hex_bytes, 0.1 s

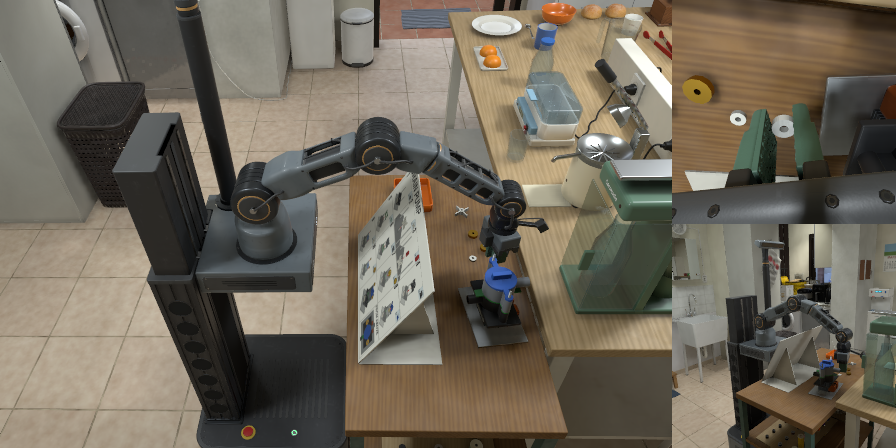R 369 1014 937, 1 100 0, 25 -1 -97, 18. Base. Camera 1964, -3 69 73, 100 4 0

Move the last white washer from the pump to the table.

8127D78A58018048CFFFF800800800
